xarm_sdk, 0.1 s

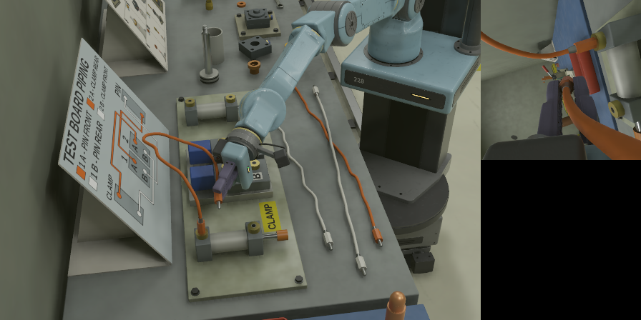R 965 10 130, 96 10 -26, -25 -5 -97, 12. Base. Camera 1678 540 909, -64 -44 -63, -53 85 -5
arm.set_servo_cartesian([965.3, 10.2, 129.7, -105.0, -1.5, -83.8])
arm.set_gripper_position(147)
base.move(0.0, 0.0, 0.0)

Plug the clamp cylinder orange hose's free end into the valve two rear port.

arm.set_servo_cartesian([957.2, 17.2, 140.8, -110.6, -5.6, -81.0])
arm.set_gripper_position(0)
